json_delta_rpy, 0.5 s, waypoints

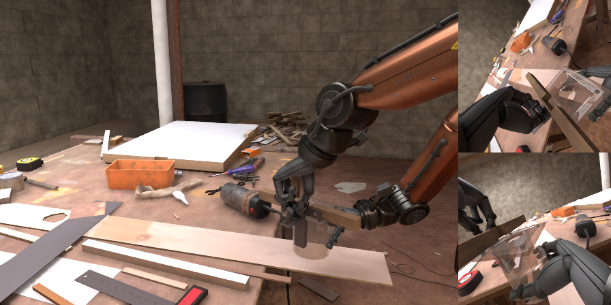R 534 92 816, 51 79 -34, 84 -54 1, 71, tips 13 -3 104, 17 81 105, 3 80 105, -11 79 102. L 563 150 899, -12 5 -99, -90 42 13, 0, tips 13 -35 103, 20 -47 104, 5 -48 104, -9 -34 52. Camera 531 718 1175, 26 -92 -28, -96 -27 -1

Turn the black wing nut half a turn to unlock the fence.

{"right": {"position": {"x": -0.1, "y": -0.5, "z": 0.9}, "rotation": {"roll": 0.2, "pitch": 0.0, "yaw": -0.1}, "grip": 0.69, "thumb": {"thumb_x": 2.9, "thumb_y": 38.3, "thumb_z": -3.0}, "index": {"index_x": 0.4, "index_y": -24.4, "index_z": -0.3}, "middle": {"middle_x": 0.3, "middle_y": -11.2, "middle_z": -0.3}, "ring": {"ring_x": 0.2, "ring_y": -5.4, "ring_z": 0.2}}, "left": {"position": {"x": -0.6, "y": -0.6, "z": 1.5}, "rotation": {"roll": 0.0, "pitch": 0.3, "yaw": 43.6}, "thumb": {"thumb_x": 0.8, "thumb_y": -12.8, "thumb_z": -5.5}, "index": {"index_x": -1.6, "index_y": 8.0, "index_z": -2.8}, "middle": {"middle_x": -0.5, "middle_y": 8.6, "middle_z": -3.5}, "ring": {"ring_x": 0.0, "ring_y": -1.0, "ring_z": -3.3}}}
